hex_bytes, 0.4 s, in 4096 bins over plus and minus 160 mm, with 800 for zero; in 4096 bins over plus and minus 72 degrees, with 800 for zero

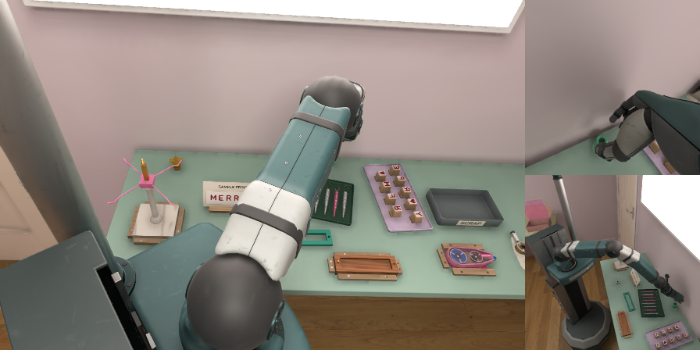R 282 769 897, -24 93 29, 78 1 62, 28, tips 15 17 124, 15 76 126, 6 43 75. Base. Camera 872, 4 72 69, 100 -6 0

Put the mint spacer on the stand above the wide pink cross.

7958329157FB7FC806B66800800800800800800800800800800800800
